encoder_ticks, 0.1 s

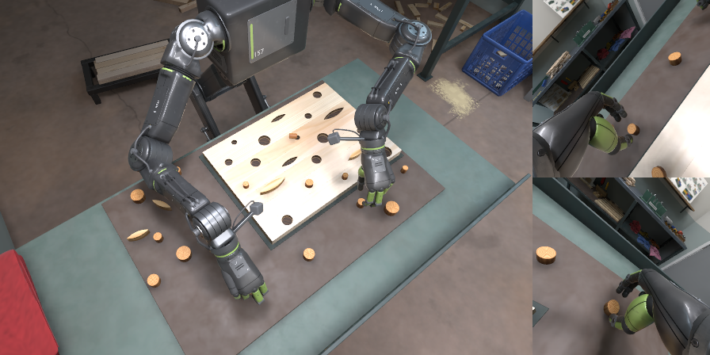R joints 40 50 -23 82 50 -69 8, 586 -420 58, 3 0 -100, 100 0 3, 40, tips 15 20 124, 24 74 125, 7 74 125, -10 40 66, -22 39 60. L joints 83 17 -91 86 51 -62 57, 573 -29 71, 4 -1 -100, -93 36 -4, 33, tips 15 -23 125, 24 -70 126, 7 -70 125, -10 -40 66, -22 -39 60. Torso joints 385. Base. Camera 785 -522 937, -41 30 -86, 59 81 0
2508,2616,1791,2978,2616,1264,2142,40,15,20,124,24,74,125,7,74,125,-10,40,66,-22,39,60,2988,2241,1016,3022,2627,1345,2697,33,15,-23,125,24,-70,126,7,-70,125,-10,-40,66,-22,-39,60,385,0,0,2048

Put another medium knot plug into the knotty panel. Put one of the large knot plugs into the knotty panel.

2508,2616,1791,2978,2616,1264,2142,40,15,19,125,24,74,125,7,74,125,-10,40,66,-21,39,60,2976,2235,1013,3010,2619,1345,2708,32,16,-22,125,24,-70,125,7,-70,125,-10,-40,66,-21,-39,60,385,0,0,2048
